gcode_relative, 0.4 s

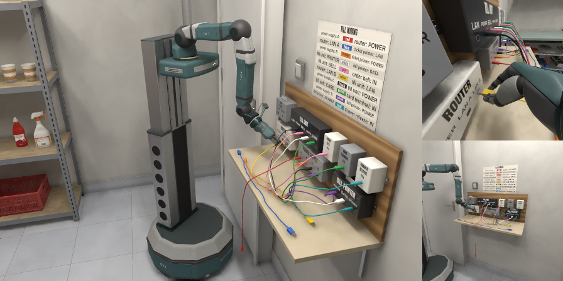R 606 -22 967, 51 46 -73, 66 -75 -1, 4, tips 15 34 125, 15 60 126, 7 45 63. Base. Camera 1194 -1406 1664, -53 74 -41, 82 57 -3

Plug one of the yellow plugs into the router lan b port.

G91 G1 X3.8 Y3.7 Z0.7 A0.0 B-0.1 C0.5 S0.0
M100 (thumb) -0.1 1.2 -1.0
